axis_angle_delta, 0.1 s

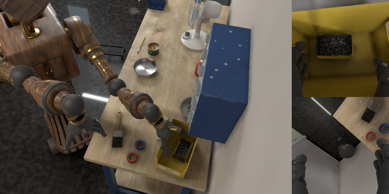R 679 11 296, 0 0 -100, 0 100 0, 126, tips 0 -75 145, 23 74 147, 0 74 147, -23 74 147. L 811 383 106, 44 34 -83, 48 -87 -10, 126, tips 0 73 145, 23 -71 147, 0 -71 147, -23 -71 147. Camera 1220 -35 1253, -50 31 -81, 50 86 1

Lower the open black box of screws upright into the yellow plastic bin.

right position: 0.0 0.0 0.0
left position: -1.6 -1.5 3.0; rotation: 0.50 -0.86 0.12 4.0; thumb: 0.0 0.0 0.0; index: 0.0 0.0 0.0; middle: 0.0 0.0 0.0; ring: 0.0 -0.1 0.0
